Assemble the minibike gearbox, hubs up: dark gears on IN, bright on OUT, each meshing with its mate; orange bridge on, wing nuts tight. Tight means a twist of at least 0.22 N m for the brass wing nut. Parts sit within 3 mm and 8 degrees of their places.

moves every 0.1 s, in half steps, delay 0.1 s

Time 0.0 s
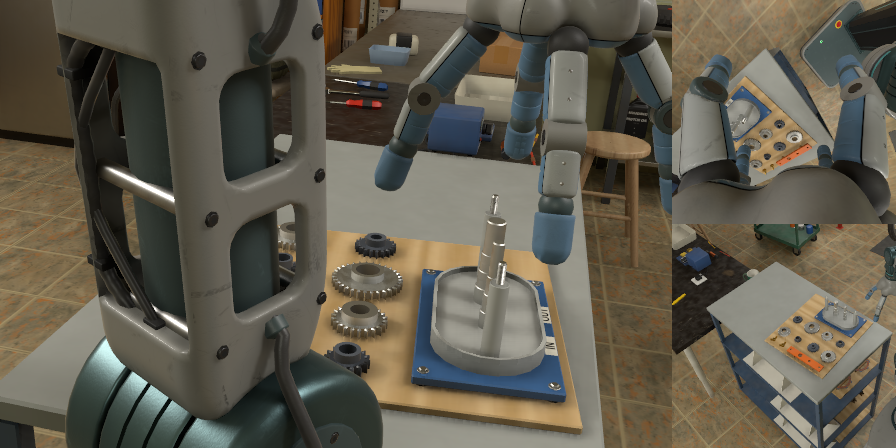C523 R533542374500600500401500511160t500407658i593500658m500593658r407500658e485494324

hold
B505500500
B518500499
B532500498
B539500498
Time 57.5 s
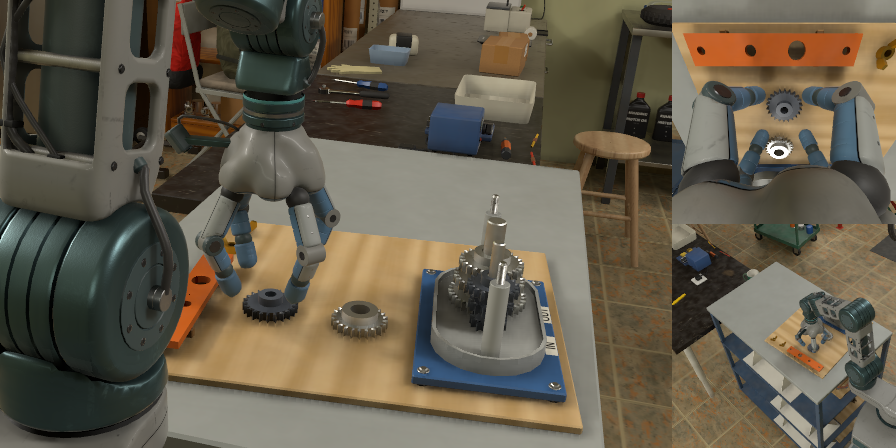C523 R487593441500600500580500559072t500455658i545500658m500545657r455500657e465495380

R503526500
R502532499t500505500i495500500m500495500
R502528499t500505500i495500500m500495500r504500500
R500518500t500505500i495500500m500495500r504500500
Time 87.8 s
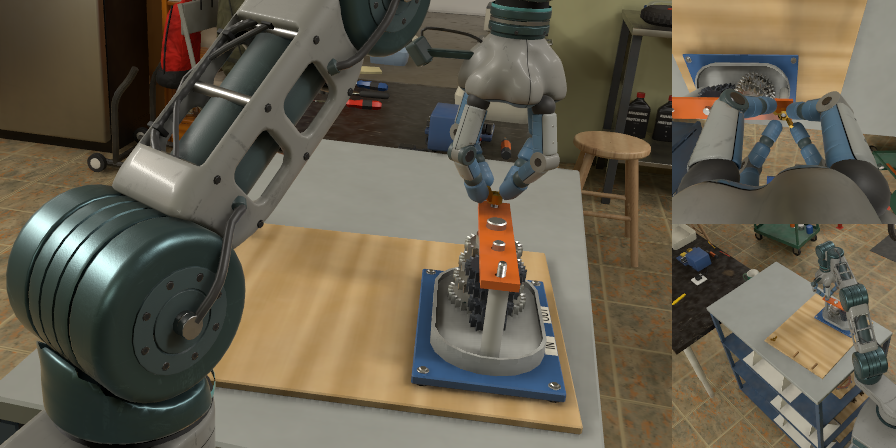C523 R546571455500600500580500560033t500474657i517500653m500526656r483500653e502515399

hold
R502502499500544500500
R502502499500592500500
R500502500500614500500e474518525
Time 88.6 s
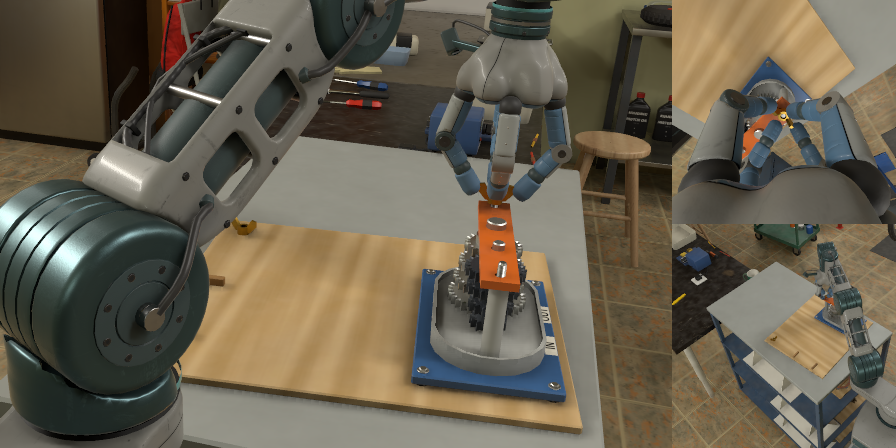C523 R546571455500600500596501472033t500474657i517500653m500526657r483500653e497519404

R500494500500528500500
hold
hold
hold
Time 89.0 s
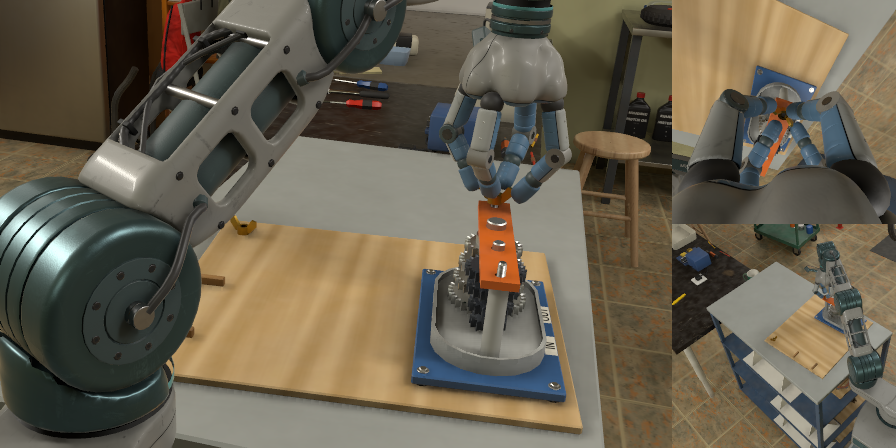C523 R546571455500600500583500444034t500474657i517500653m500526657r483500653e497519403

Rt500504499m500495498
R500496500t500501500m500500499
Rt500498500i502500500m500502500r498500500
Rt500496500i505500501m500504500r495500501
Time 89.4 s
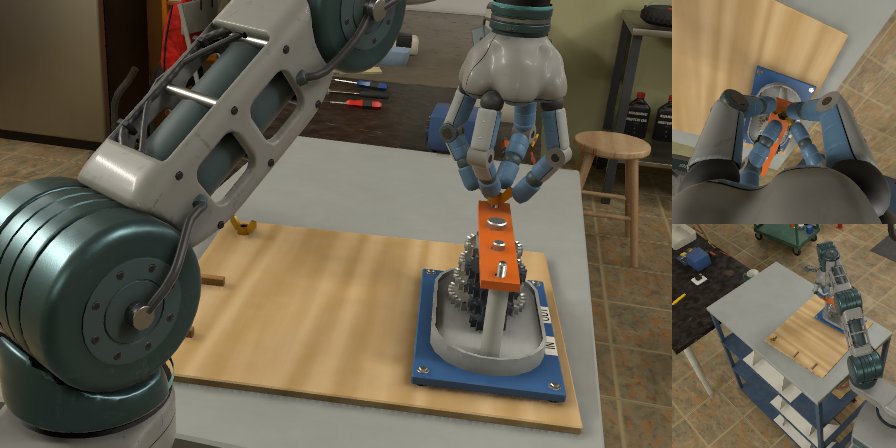C523 R546571455500600500583500444035t500473657i517500653m500527657r483500653e497519403

Rt500489500i513500502m500510500r486500502
Rt500490500i515500503m500510500r484500503
Ri514500503r485500503
Ri510500502r490500502
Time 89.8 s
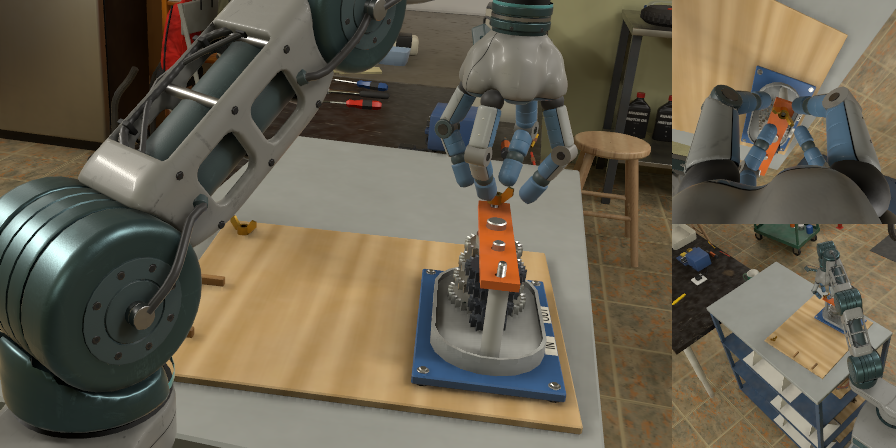C523 R546570455500600500583500444054t500463657i530500655m500536657r470500655e497519403

Ri506500502r494500502
Ri504500501
R501500502501494502500m500500501r498500501
R502498506503482508500e511520517
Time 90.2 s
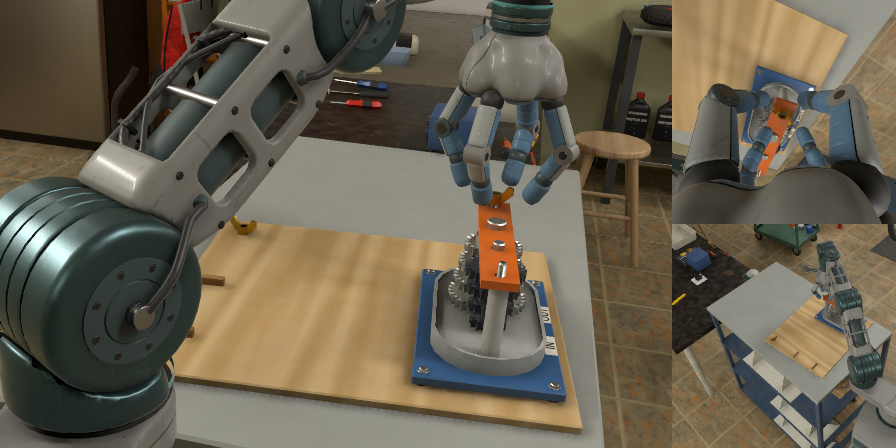C523 R546570455500600500583500444058t500462657i537500657m500538657r463500657e497519403

R494498515506470511500
R482500526507466512500
R473500513506466511500
R477500477502466506500
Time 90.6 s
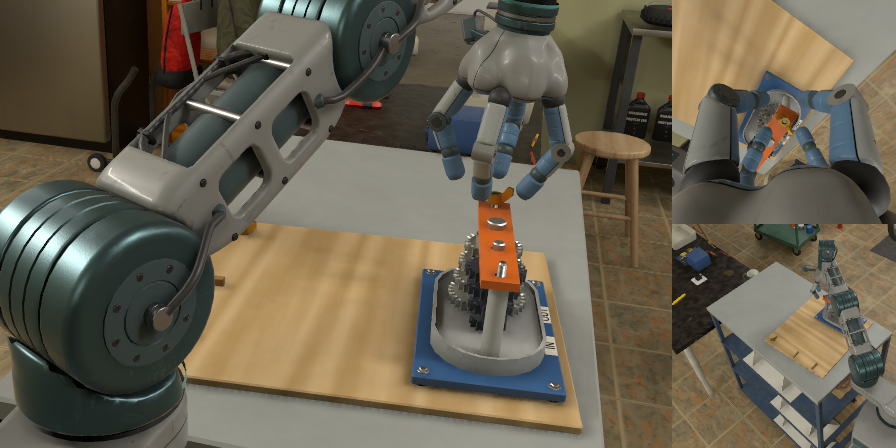C523 R544570458492600504592509463058t500462657i538500657m500538658r462500658e500526408

R474500449500466503500
R455498454498466501500
R444500483497466500500m500500499
R449502516497466500500m500498499
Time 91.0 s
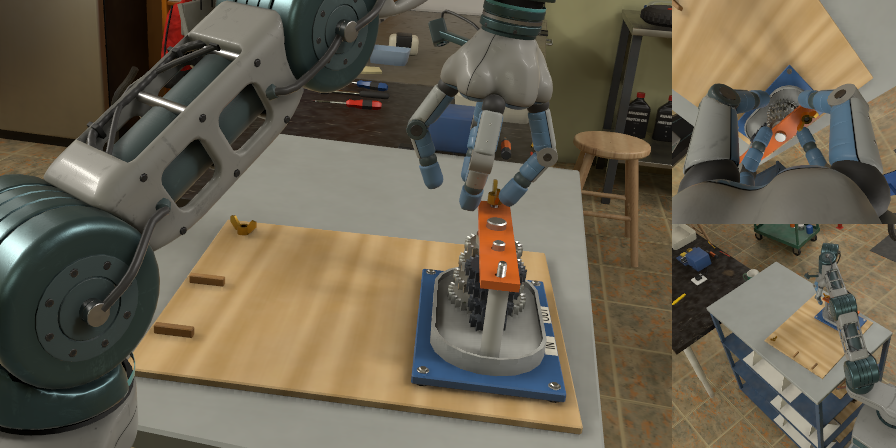C523 R537570451489599503598511486061t500462657i538500657m500541658r462500658e493524406

R474502538497466500500
R505502546498466501500m500493498
R534504537500464500500
R556504507500464500500m500498500
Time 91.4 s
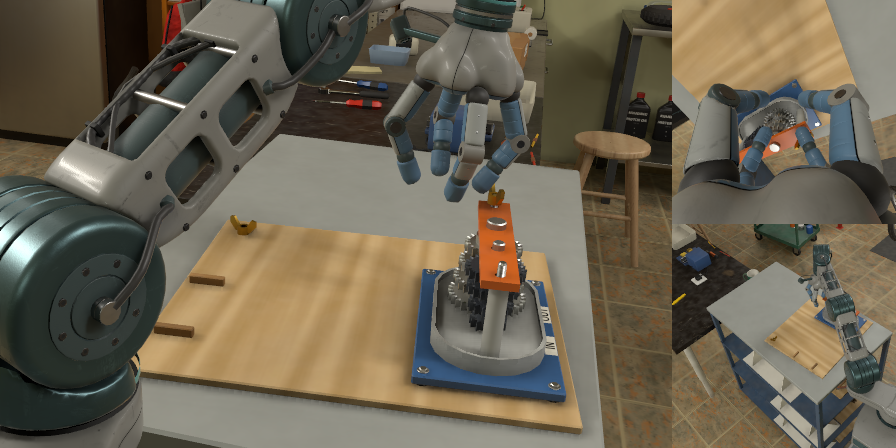C523 R534570457490599498599511510055t500462657i538500657m500536656r462500658e491523408

R557502472501466502500m500503501
R540500444501466502500m500505502e510474467
R511500436503466500500m500506502e474452459
R477498440502466499500m500506502e446450463
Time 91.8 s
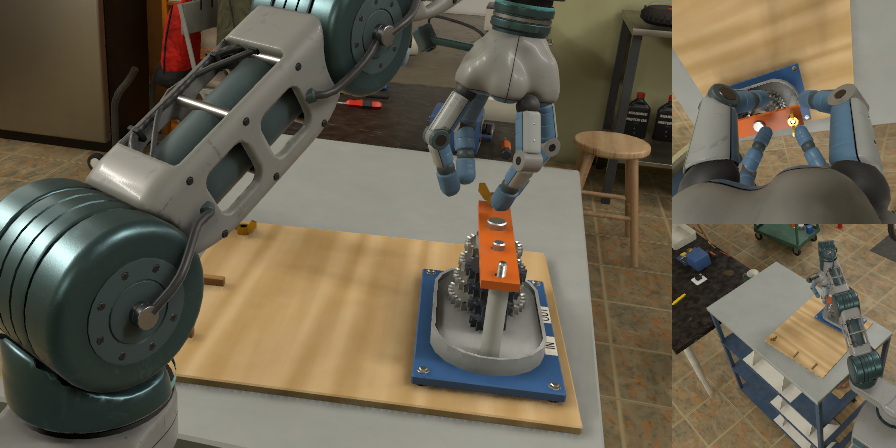C523 R543570451490599496593511535056t500462657i538500657m500536657r462500658e499524407

R456500466499466498500e442460474
R447500500497466500500m500499500
R463502528498466501500m500496499
R489502549498464501500m500495499
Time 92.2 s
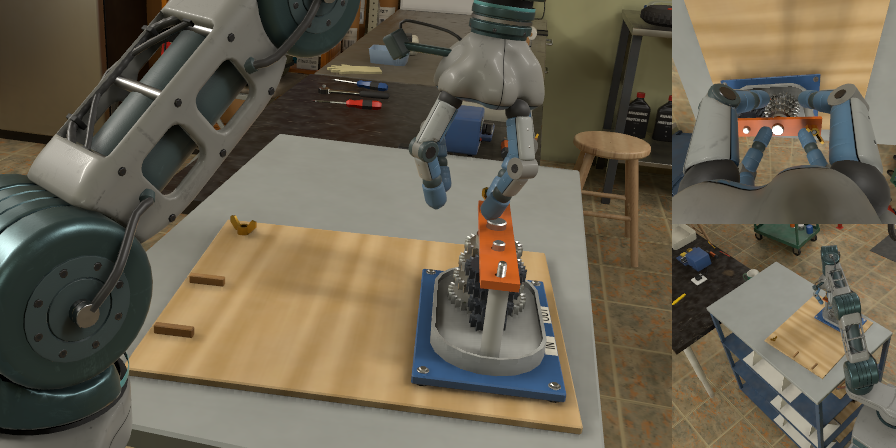C523 R536570445491599495583510556062t500462657i538500657m500542659r462500658e489516401

R518502549500462500500m500496499
R547504532500462500500
R564504499500464500500
R560502464501466502500m500505501
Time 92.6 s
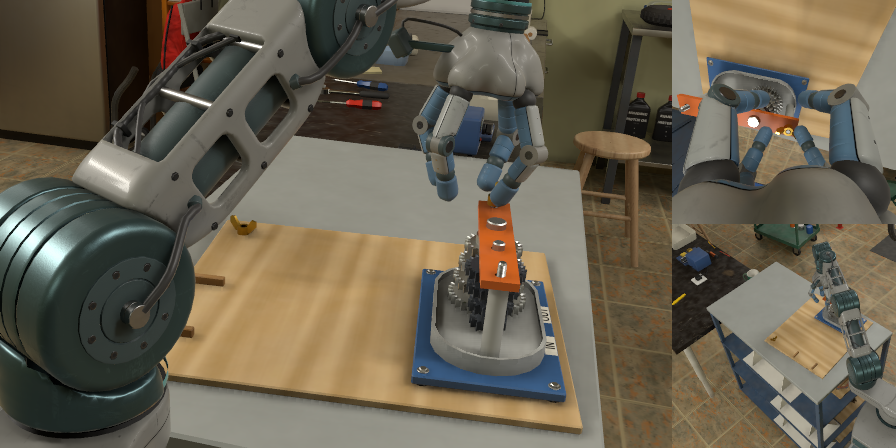C523 R540570453493599492565511575054t500462657i538500657m500534656r462500658e496521405

R536500445501466502500m500505501
R501498439500466500500m500503501
R475500454500466500500
R457500483500468500500
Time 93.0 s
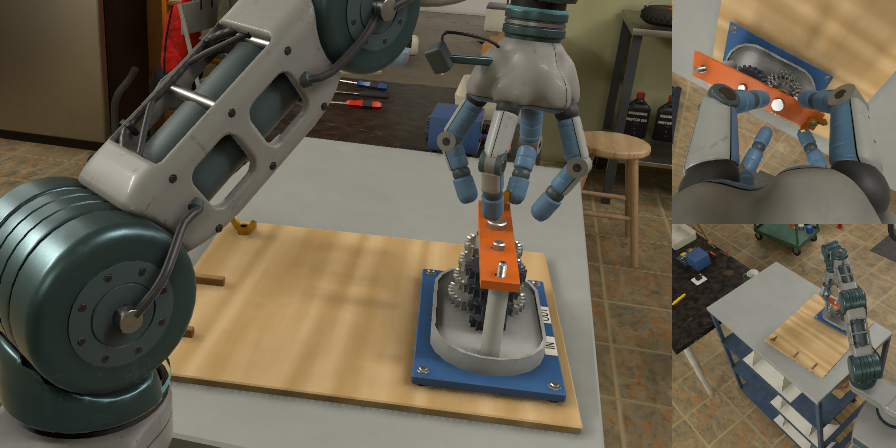C523 R545571442495599491545510589063t500462657i538500657m500543658r462500658e499518400

R458500514500466500500m500495499
R472500546500464500500m500495499
R500500556498464501500m500496499
R538504549498466501500
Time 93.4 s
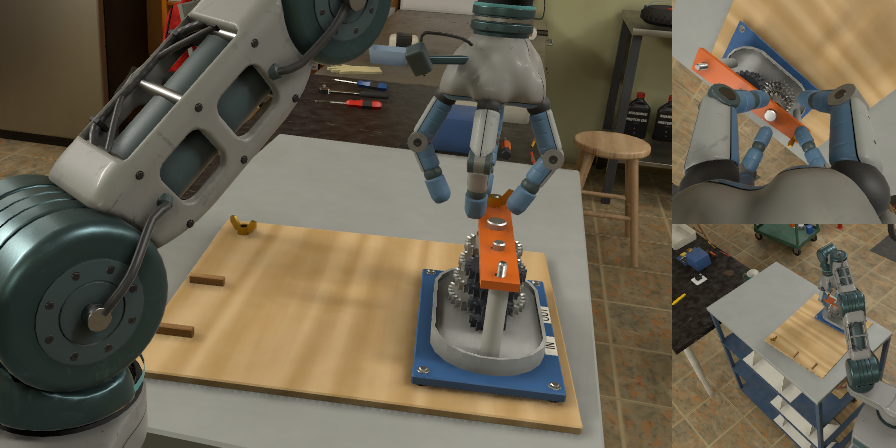C523 R539570446498599490522510597054t500462657i538500657m500535657r462500658e494517399

R564504524500466500500m500504501
R568502491502466499500m500505501
R553500464502466499500m500505501
R527500447502466499500m500502500
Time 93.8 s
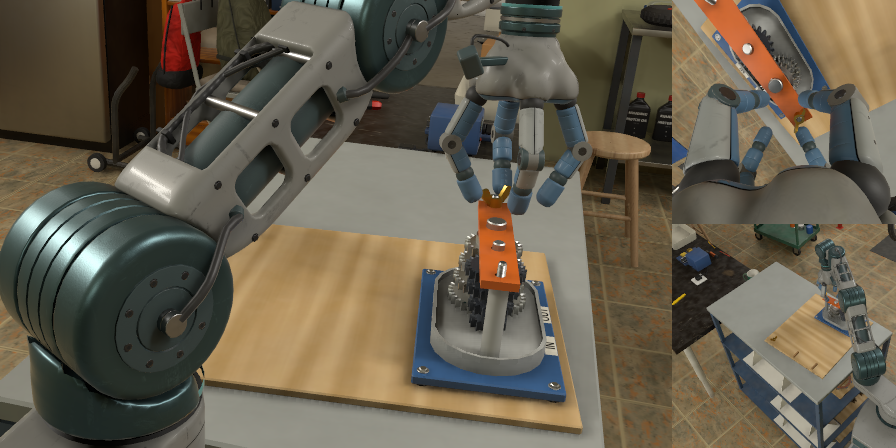C523 R550571448500599489497511599059t500462657i538500657m500539658r462500658e505522403

R495500451500466500500
R466498468500468500500
R456500498498466501500m500495499
R460500533498466501500m500495499
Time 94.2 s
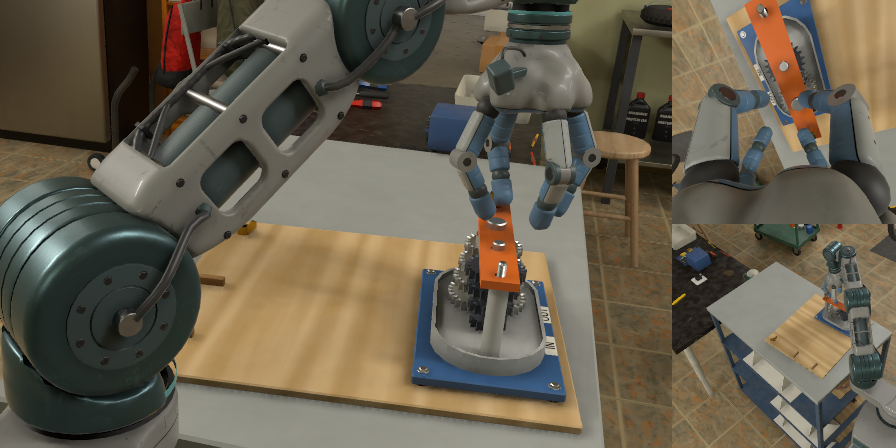C523 R549571440503599491474510596060t500462657i538500657m500541657r462500658e503519397

R485502557498464501500
R523504560500466500500m500502501
R530504550504466502500m500505502
R507506535509466506500m500506502e508500504
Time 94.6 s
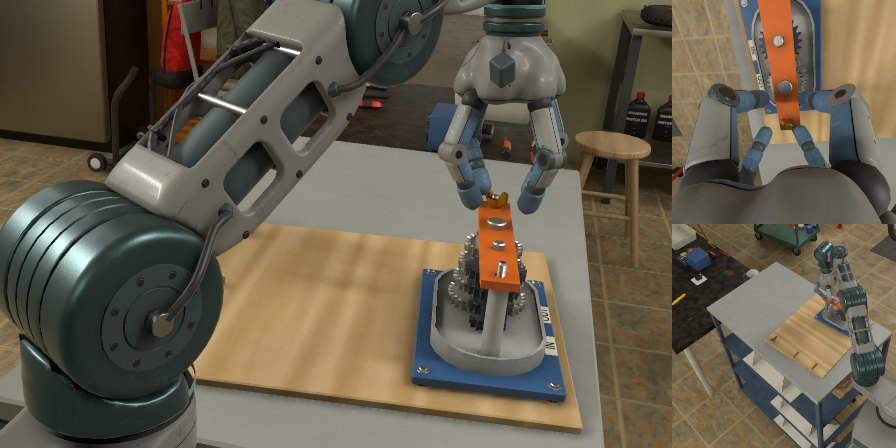C523 R548571450505599491450510586054t500462657i538500657m500534656r462500658e504521401

R485504524509474506500e485486497
R484500512507486502500
Rm500501500
Rm500499500
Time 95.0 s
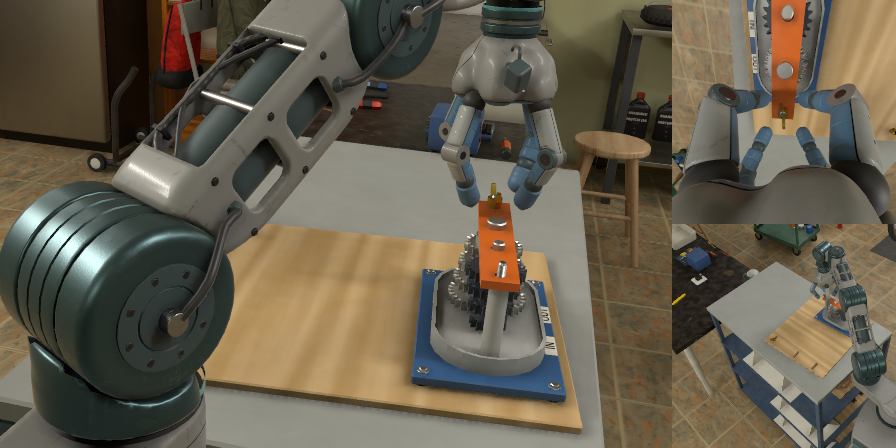C523 R546572455503600496437505577059t500462657i538500657m500539658r462500658e504520402

R500498500m500499500
Rt500504500i496500500m500495500r505500500
R500502500502498503500t500511500i489500500m500487500r512500500
R502506499506496505500t500511500i489500500r512500500
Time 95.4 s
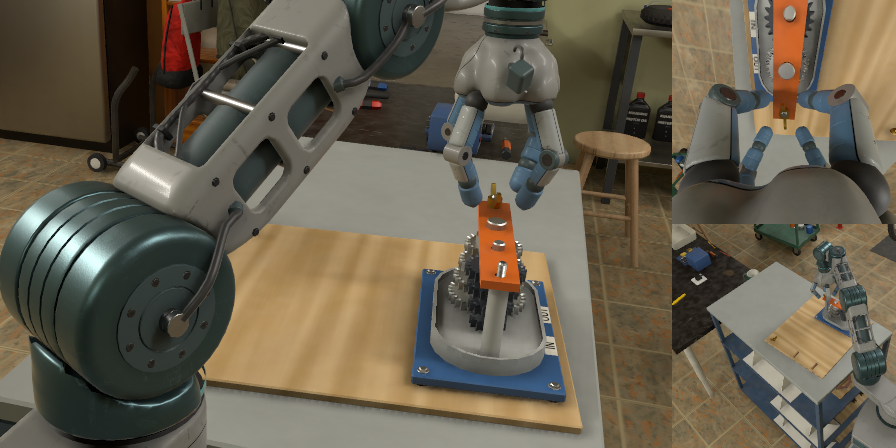C523 R546572455503600497437504578054t500463657i537500657m500537658r464500658e504520401

R502504499506494505500t500511500i489500500m500487500r512500500
R500502500504494502500t500510500i489500500m500494500r506500500
R500500500500494500500t500504500i495500500m500494500r506500500
R500500500500494500500t500505500i495500500m500495500r505500500
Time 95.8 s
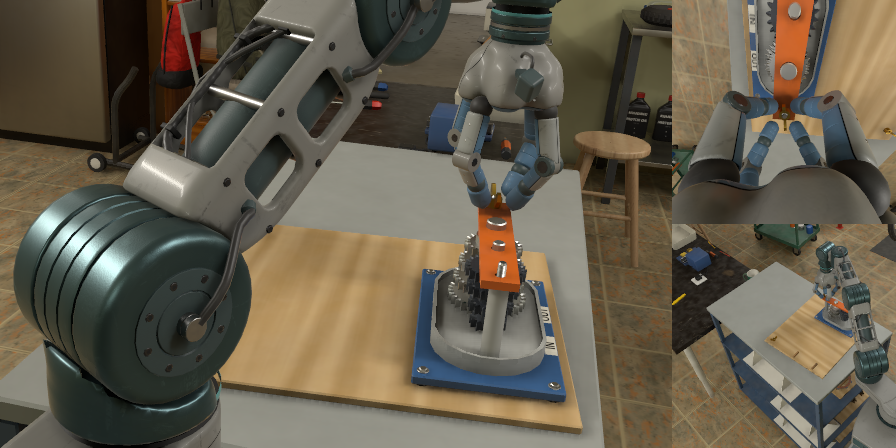C523 R546573454500600500434500575027t500477657i523500657m500524658r476500658e505516399

Rt500502499i497500498m500495498r504500498
Rt500503499i495500498m500495498r505500498
Rt500501500i499500500m500498499r502500499
Rt500502500i497500500m500496499r504500499
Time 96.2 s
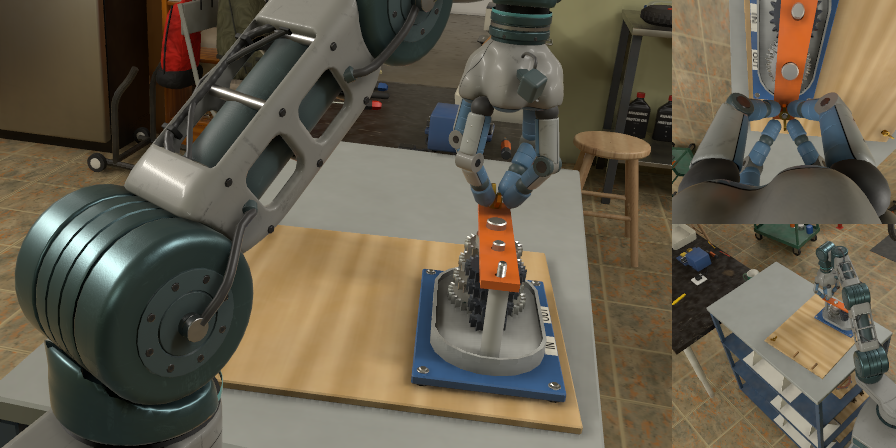C523 R546573455500600500432500573019t500481657i519500656m500518656r482500656e505516399

hold
Rt500500501i501500501m500502501r498500501
Ri502500501
Rm500504502
Rm500502501
R500500500500520500500
R500500500500562500500
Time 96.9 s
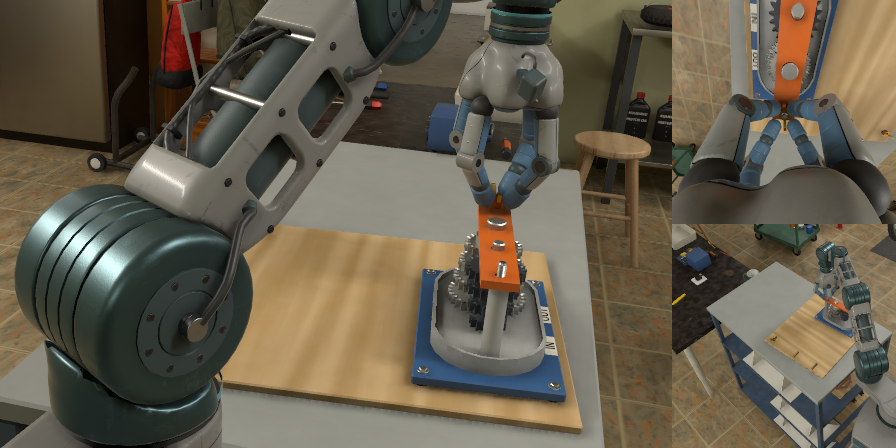C523 R546573455500600500432500574020t500481658i519500657m500520658r481500657e505516399

R498500501500596500500
R498498501500608500500
R501498502499600498500m500499499
R501498502499584498500t500500499
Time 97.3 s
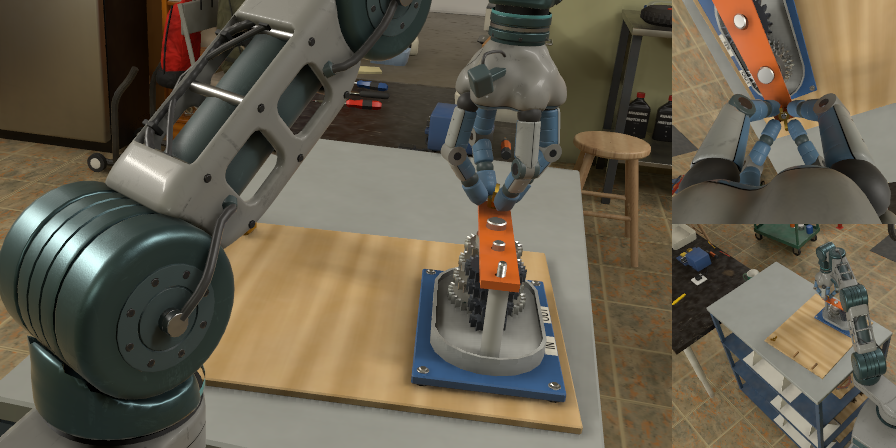C523 R546573454500600500485500599021t500481658i519500657m500520658r481500657e501515399

R501498502499566498500
R501498502500550500500
R501498502500542500500
R500498500500538500500
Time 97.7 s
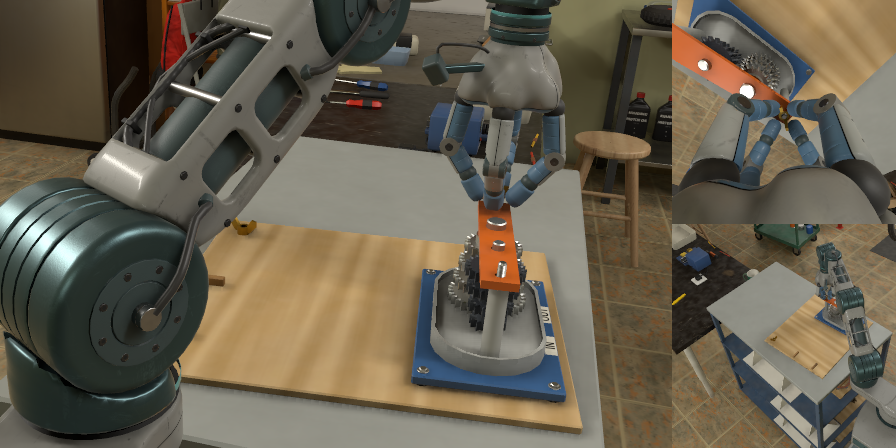C523 R546573454500600500535500594021t500480657i519500657m500520657r481500657e498517402

R500498500500538500500m500498500e498492501
R500498500500538500500
R500500500500538500500
R500500500500538500500
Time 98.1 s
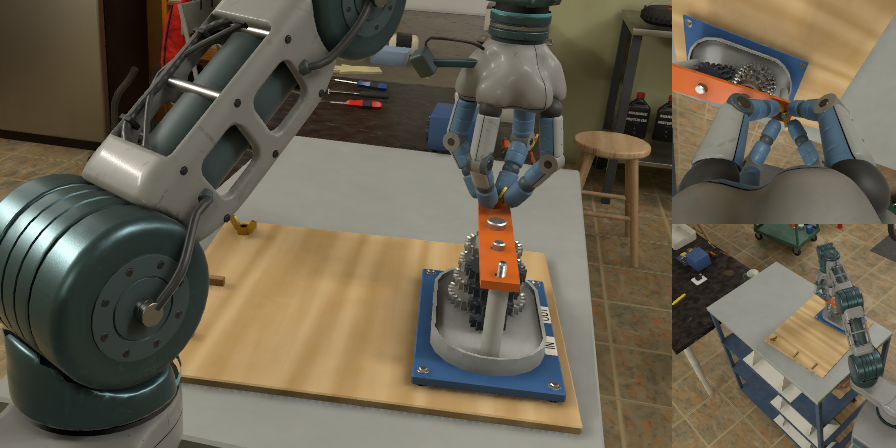C523 R546572454500600500560500580021t500480657i519500657m500520658r481500657e497516402

R500500500500538500500
R500500500500538500500t500501500
R500500500500538500500
R500500500500538500500t500502500
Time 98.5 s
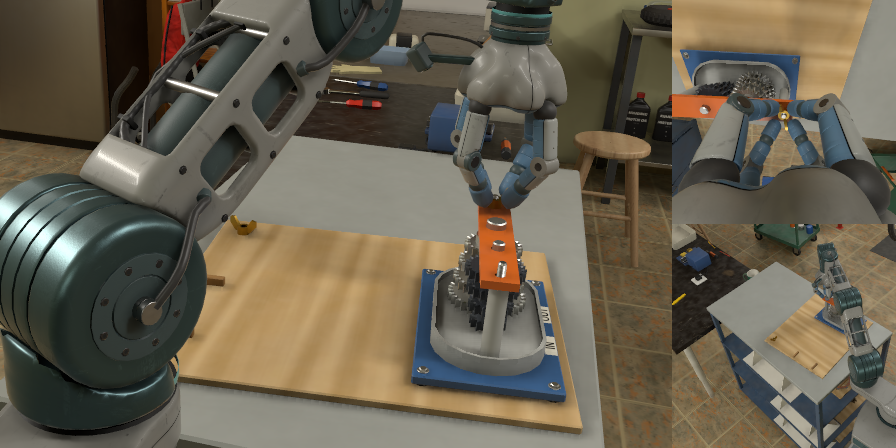C523 R546573455500600500580500561021t500480657i519500657m500520658r481500657e497517404

R500500500500538500500e508492497
R500500500499538498500
R500500500500538500500m500498499
R500500500500538500500
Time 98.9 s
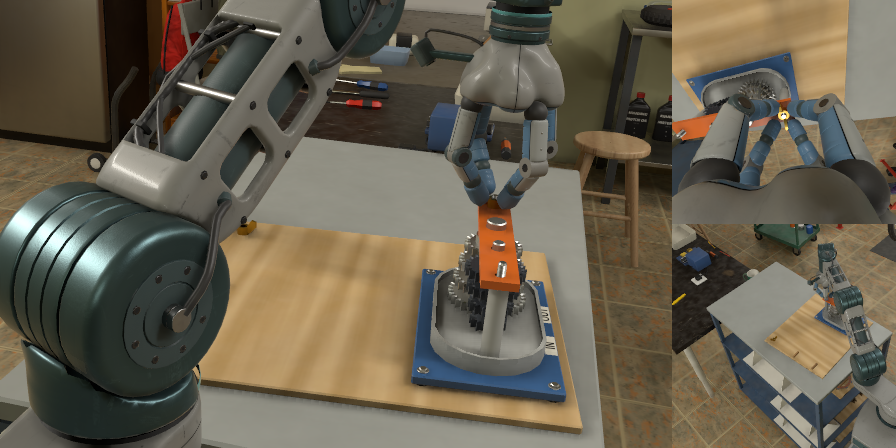C523 R546573454500600500593500536021t500480658i519500657m500520658r481500657e498516403

R500502500500538500500t500503499
R500500500500538500500
R500500500500536500500
R500500500500526500500t500503498m500497498
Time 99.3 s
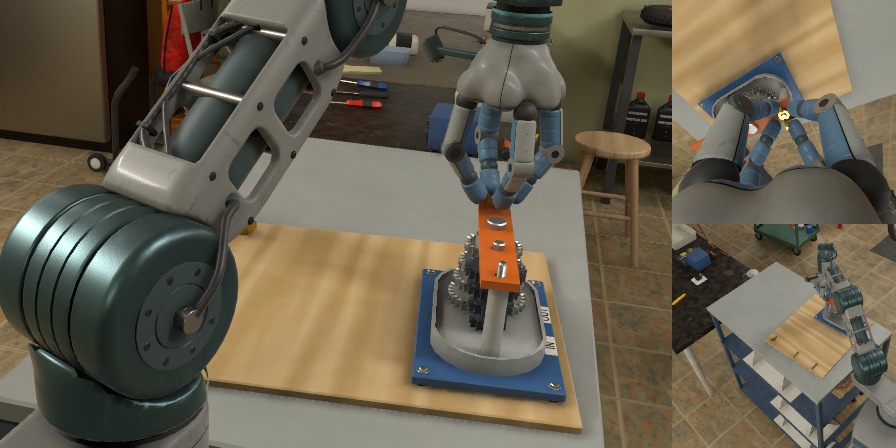C523 R546572454500600500599500510022t500480658i519500657m500520658r481500657e498517404

R501500502500516500500
R501500502499514498500
R500500500500498500500m500496498
hold
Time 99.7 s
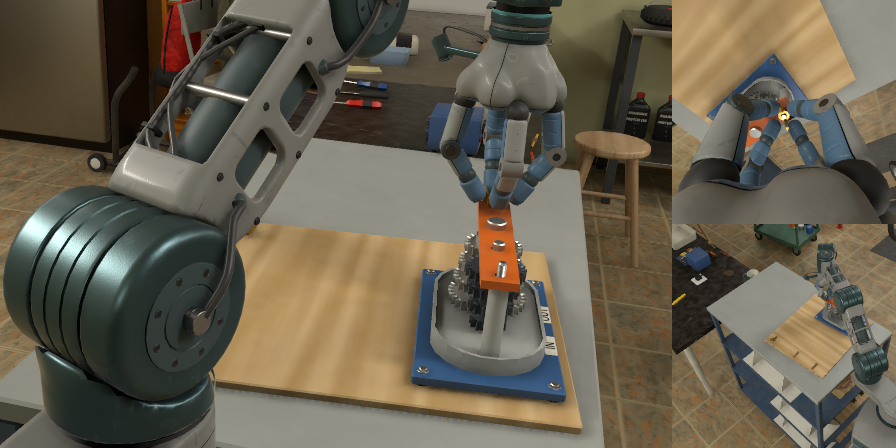C523 R546573454500600500600500496022t500480657i519500657m500521658r481500657e499516403

hold
Rt500504499
Rm500496499
Rt500498499i506500500m500502499r494500500
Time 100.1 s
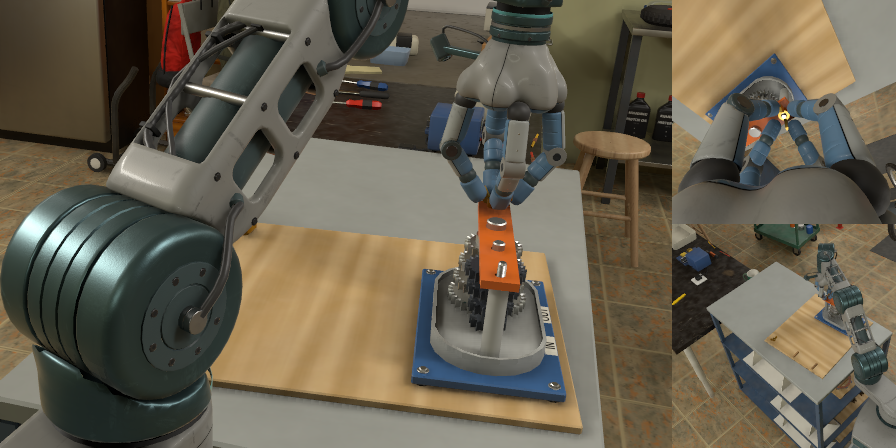C523 R546573454499600500600501499021t500480657i519500657m500520657r481500657e498517404

R500498500t500483499i518500500m500516499r482500500
R500496500t500478498i519500500m500521498r481500500
R500492500500502497500t500478498i514500500m500520499
R500486500t500492500m500509500r493500500
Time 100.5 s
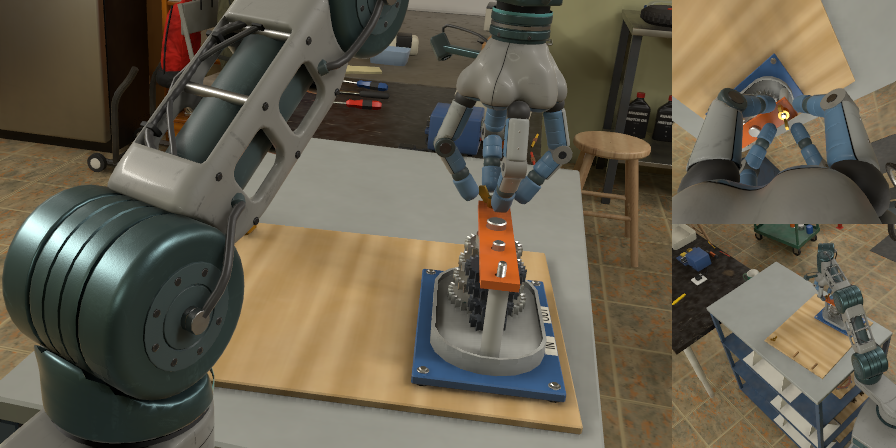C523 R546572455499600500600501499045t500467657i532500657m500531657r468500657e498516404

R491476504500504500500t500500501m500501501e524480469
R480468510t500504502e532482463
R465464517500506503500e514492482
R438464535500510500500
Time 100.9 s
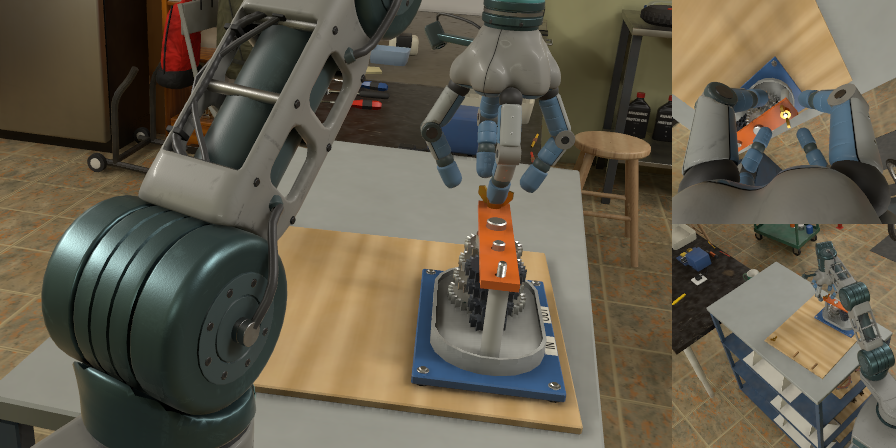C523 R544569455500600500600500497061t500460657i539500657m500540657r461500657e502512397

R413476554500512500500
R401488555500512500500
R403494551500514500500
R403498551500514500500
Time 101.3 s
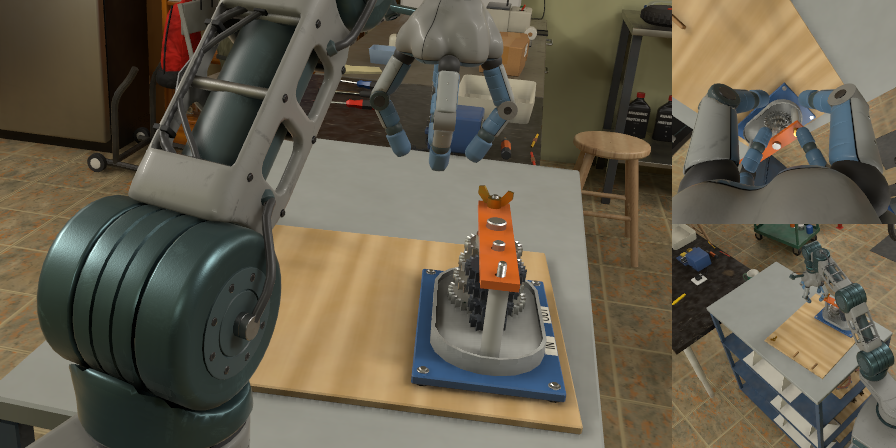C523 R528564464500600500599500489059t500461657i539500657m500539657r461500657e495511401

R400502551500514500500
R400504551500514500500
R405506550500514500500
R405514550500514500500
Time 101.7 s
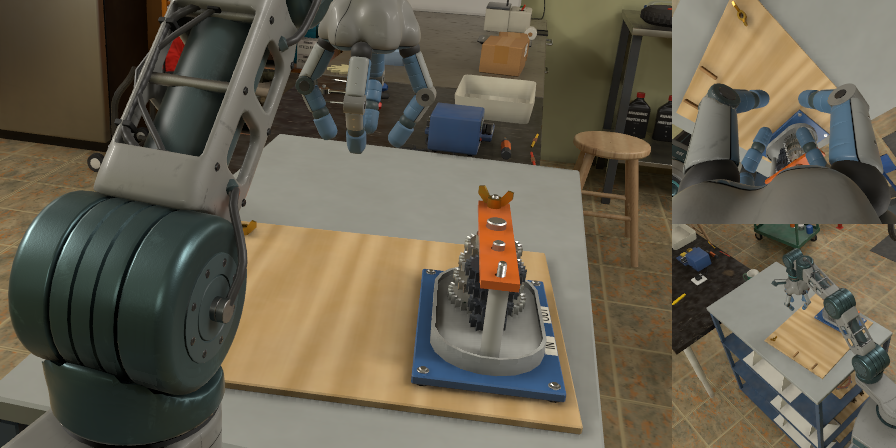C523 R508564475500600500598500478059t500461657i539500657m500539657r461500657e485513408

R406526549500514500500
R410540546500512500500
R420556544500512500500
R431572538501512502500
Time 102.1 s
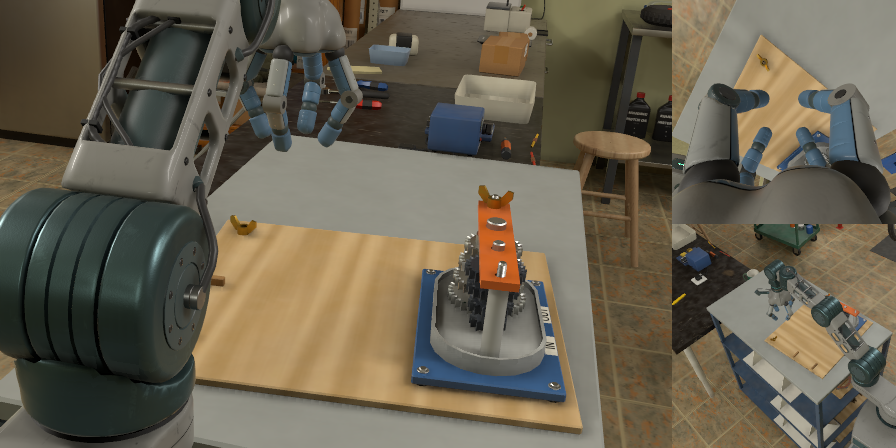C523 R488569485500600500595500469059t500461657i539500657m500539657r461500657e475519416

R446582529503512500500
R467586516502510499500
R483576508502506499500
R495552504
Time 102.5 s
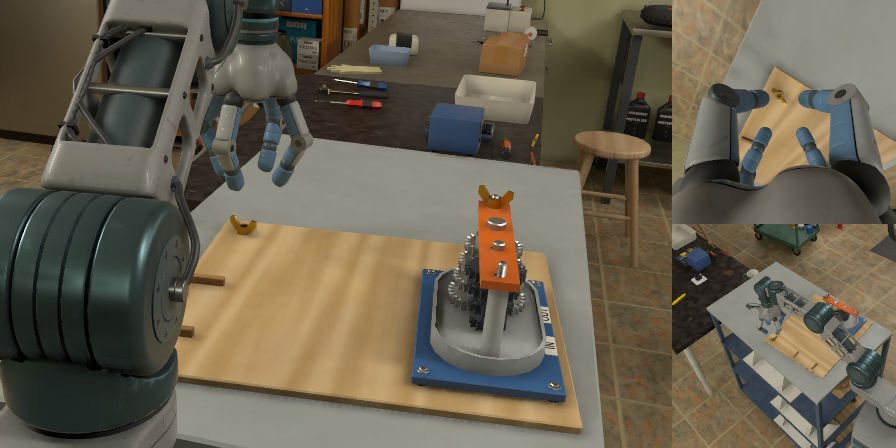C523 R476585491500600500592500461059t500461657i539500657m500539657r461500657e468522420

R498528501501502502500
R500512500
R501506502
hold
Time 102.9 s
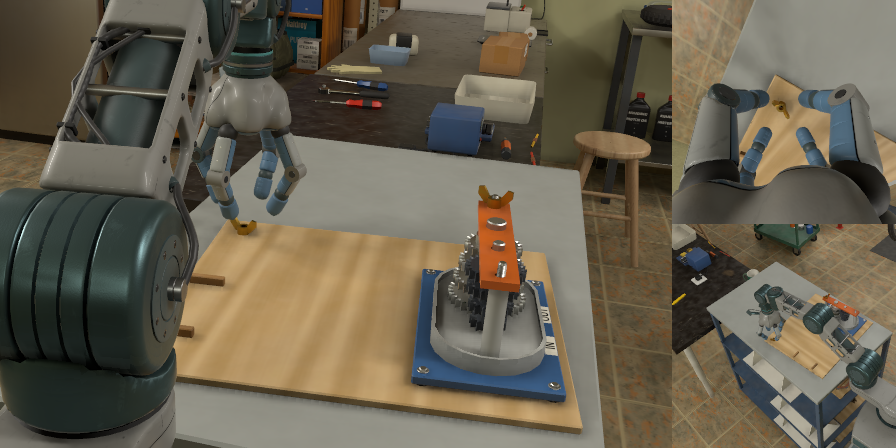C523 R475593492500600500591500459059t500461657i539500657m500539657r461500657e467523420

R502500499
hold
hold
R498512497500506500500t500503500i497500500m500497500r503500500
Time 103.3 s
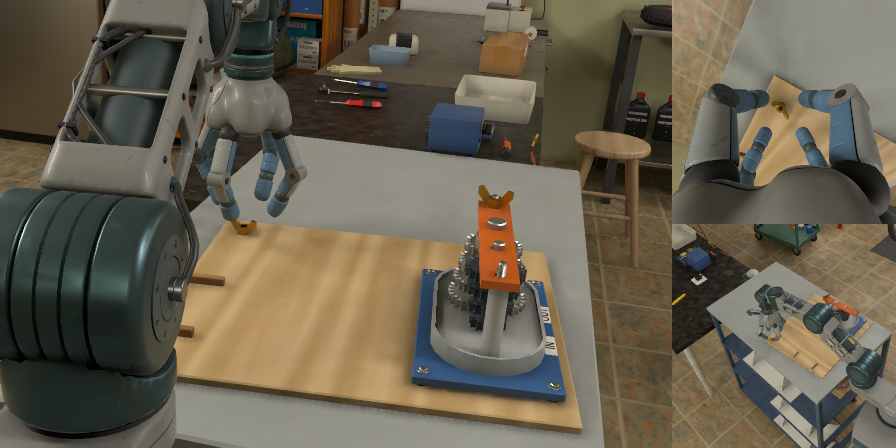C523 R476593492500600500591500459059t500461657i539500657m500539657r461500657e468523420

R494524495500512500500t500512500i488500500m500489500r511500500
R494530495500512500500t500512500r511500500
R496528495t500511500i488500500m500489500r511500500
R500518497500504500500i495500500m500496500r505500500
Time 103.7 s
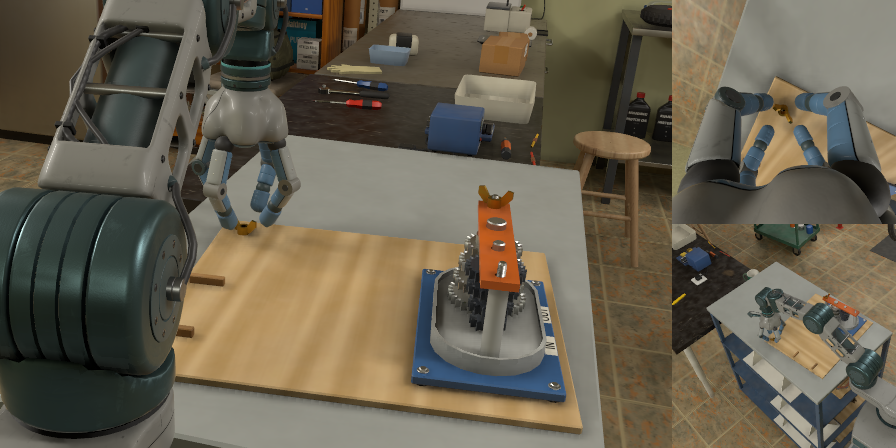C523 R475597491500600500588500453042t500470658i531500658m500531657r469500657e467522420

Rt500501500i496500500m500496500r505500500
Rt500503499i497500499m500497499r502500499
Rt500506497i493500497m500492497r506500497
Rt500509496i490500495m500488495r510500495
